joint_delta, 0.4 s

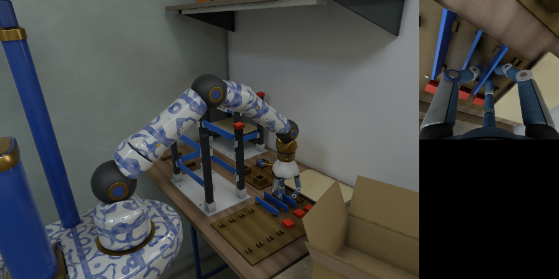R joints 5 51 -1 79 1 50 -6, 615 -54 23, 0 0 -100, 100 0 0, 22, tips 0 -19 147, 17 10 147, -16 10 147. Torso joints 575. Base. Camera -59 -692 649, 47 79 -40, 84 -53 -7

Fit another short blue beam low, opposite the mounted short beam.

R498500499502501497505490t500506500i495497500m504497500 B500500500
